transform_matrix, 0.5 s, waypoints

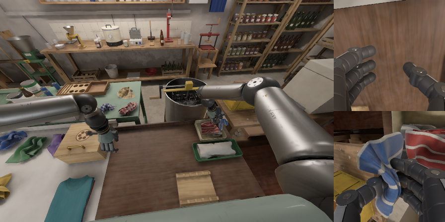R 618 -449 138, 0 -58 -81, -1 81 -58, 4, tips 0 -7 143, 23 10 145, 0 15 147, -23 9 145. L 467 257 186, -1 0 -100, 98 -18 0, 40, tips 0 30 145, 23 -28 147, 0 -28 147, -23 -28 147. Base. Camera 136 -8 781, 68 -8 -73, -11 -99 0
right matrix: -1.000 -0.011 0.001 0.618 -0.009 0.812 -0.584 -0.449 0.005 -0.584 -0.812 0.138; gripper: 0.004; thumb: 0.000 -0.007 0.143; index: 0.023 0.010 0.145; middle: 0.000 0.015 0.147; ring: -0.023 0.009 0.145
left matrix: 0.177 0.984 -0.005 0.467 0.984 -0.177 -0.002 0.257 -0.003 -0.005 -1.000 0.186; gripper: 0.040; thumb: 0.000 0.030 0.145; index: 0.023 -0.028 0.147; middle: 0.000 -0.028 0.147; ring: -0.023 -0.028 0.147
base: 0.000 0.000 0.000

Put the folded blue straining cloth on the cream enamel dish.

right matrix: -1.000 -0.016 0.003 0.618 -0.014 0.785 -0.619 -0.440 0.008 -0.619 -0.785 0.106; gripper: 0.000; thumb: 0.000 0.000 0.139; index: 0.023 0.008 0.144; middle: 0.000 0.008 0.144; ring: -0.023 0.008 0.144
left matrix: 0.177 0.984 -0.005 0.466 0.984 -0.177 -0.003 0.257 -0.004 -0.004 -1.000 0.186
